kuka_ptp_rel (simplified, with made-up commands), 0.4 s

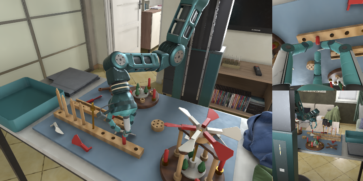R joints 23 19 84 38 -89 111, 498 -104 108, 0 0 -100, -64 -77 0, 24, tips 0 -22 151, 17 10 150, -17 10 150. Torso joints 777. Base. Camera 892 179 566, -74 -43 -52, -51 86 1

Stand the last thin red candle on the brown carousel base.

PTP_REL {A1 -0.07, A2 0.06, A3 -1.20, A4 -0.12, A5 1.09, A6 -0.19}
GRIP(26.1)
SET_thumb({thumb_x 0.0, thumb_y 0.3, thumb_z 2.0})
SET_index({index_x 0.0, index_y 0.0, index_z 2.2})
SET_middle({middle_x -0.4, middle_y -0.1, middle_z 2.2})
